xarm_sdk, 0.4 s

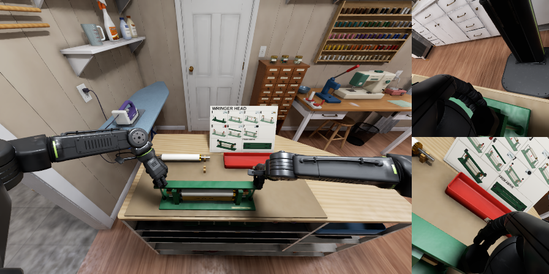R 448 -209 167, -16 3 -99, 98 -15 -16, 40, tips 13 13 104, 20 66 106, 5 66 105, -8 34 56, -18 33 50. L 449 202 167, 10 12 -99, 60 79 15, 40, tips 12 -13 104, 20 -66 105, 5 -65 105, -8 -34 55, -18 -33 50. Base. Camera 139 1 668, 76 1 -65, 1 -100 0
right.set_servo_cartesian([448.4, -208.6, 167.2, -170.6, -0.4, 81.2])
right.set_gripper_position(419)
right.move_thumb(12.6, 13.4, 104.2)
right.move_index(20.2, 65.6, 105.6)
right.move_middle(5.4, 65.9, 105.2)
right.move_ring(-7.9, 33.7, 55.6)
right.move_little(-17.8, 33.0, 50.2)
left.set_servo_cartesian([449.1, 202.4, 166.8, 171.1, 0.2, 142.7])
left.set_gripper_position(426)
left.move_thumb(12.2, -12.6, 104.2)
left.move_index(19.7, -65.7, 105.4)
left.move_middle(5.4, -65.4, 105.4)
left.move_ring(-8.1, -33.5, 55.2)
left.move_little(-18.1, -33.0, 50.1)
base.move(0.0, 0.0, 0.0)

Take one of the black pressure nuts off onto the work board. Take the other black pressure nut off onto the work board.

right.set_servo_cartesian([449.8, -206.5, 166.3, -170.7, -0.5, 34.5])
right.set_gripper_position(416)
right.move_thumb(13.2, 12.9, 104.2)
right.move_index(20.2, 65.0, 105.6)
right.move_middle(5.4, 65.8, 105.2)
right.move_ring(-8.0, 33.6, 55.5)
right.move_little(-17.7, 33.1, 50.3)
left.set_servo_cartesian([449.5, 202.0, 166.8, 171.3, 0.0, 84.5])
left.set_gripper_position(422)
left.move_thumb(11.4, -12.3, 104.2)
left.move_index(19.8, -65.8, 105.4)
left.move_ring(-8.1, -33.5, 55.3)
left.move_little(-17.8, -32.9, 49.5)
base.move(0.2, -0.1, 0.0)
